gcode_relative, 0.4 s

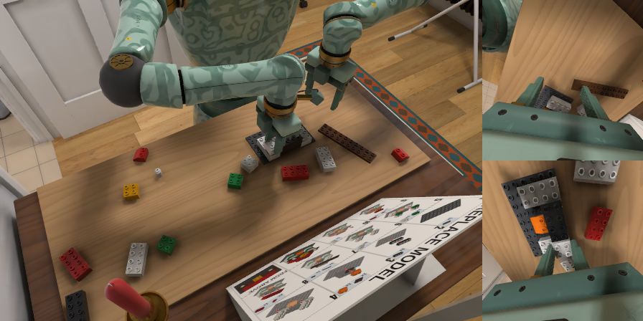R 483 -139 845, 0 -1 -100, 100 -1 0, 30. L 428 41 869, 0 0 -100, 95 30 0, 71. Base. Camera 868 -443 1470, -50 28 -82, 48 88 0

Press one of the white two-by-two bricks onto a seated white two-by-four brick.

T1 G91 G1 X-0.8 Y0.0 Z-15.3 A0.0 B0.0 C0.0 S0.0
